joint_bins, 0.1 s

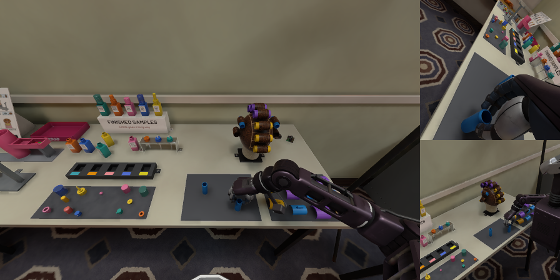R joints 39 56 -53 123 76 -62 -20, 383 -107 825, 0 0 -100, 27 96 0, 18, tips 12 23 104, 20 54 105, 5 53 105, -8 34 55, -18 33 50. Torso joints 609. Base. Head 0 42. Camera 134 -3 1337, 74 0 -67, -1 -100 0

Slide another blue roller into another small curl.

128 128 128 128 128 128 128 55 128 126 128 128 126 128 128 130 128 128 128 128 128 128 128 128 128 128 128 128 128
